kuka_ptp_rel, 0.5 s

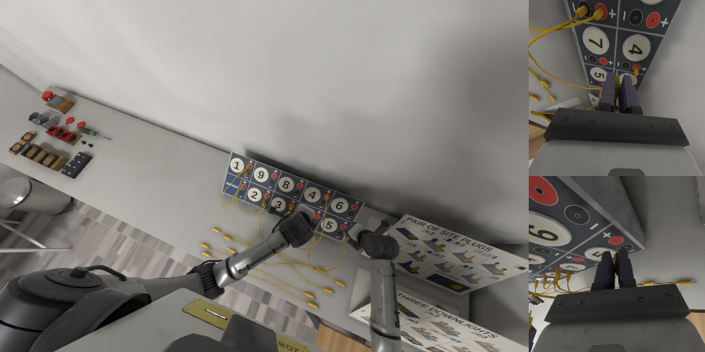R joints -9 24 -7 108 31 -77 -142, 384 -285 139, 27 21 -94, -40 -87 -30, 11. L joints -2 -9 -43 111 -19 -85 -63, 368 -79 245, 49 -19 -85, 85 -14 51, 11. Torso joints 590. Base. Head 20 69. Camera 212 19 913, 34 12 -93, 34 -94 0

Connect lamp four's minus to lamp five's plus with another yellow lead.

R: PTP_REL {A1 0.66, A2 -0.16, A3 -0.27, A4 -1.10, A5 0.16, A6 0.09, A7 -0.35}
R: GRIP(0.0)
L: PTP_REL {A1 6.12, A2 2.17, A3 0.04, A4 -15.44, A5 13.97, A6 24.83, A7 3.08}
L: GRIP(0.2)
